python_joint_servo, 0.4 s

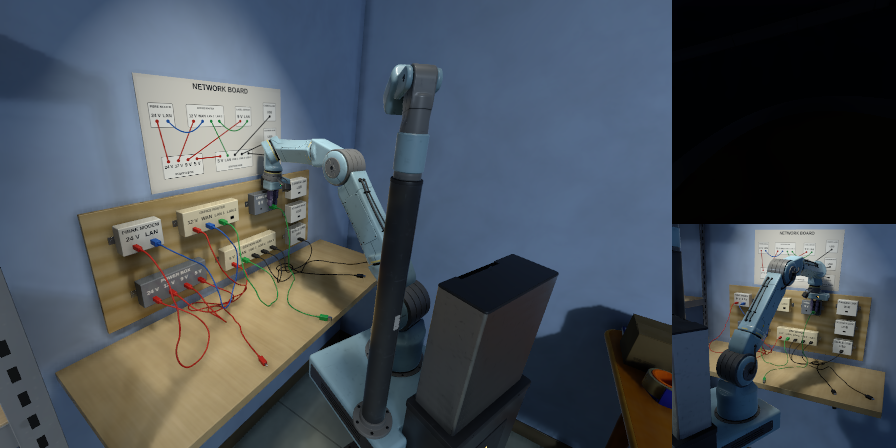R joints -10 32 4 64 -29 96 -38, 635 131 1150, 6 6 -100, 37 -93 -3, 15. Torso joints 505. Base. Camera -395 556 1496, 76 -54 -36, -56 -83 6
arm.servo_j([-0.168, 0.567, 0.077, 1.112, -0.503, 1.671, -0.656])
arm.gripper.move(0.015)
torso.move(0.505)
base.move(0.000, 0.000, 0.000)

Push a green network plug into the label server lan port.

arm.servo_j([-0.168, 0.565, 0.077, 1.116, -0.502, 1.669, -0.654])
arm.gripper.move(0.030)
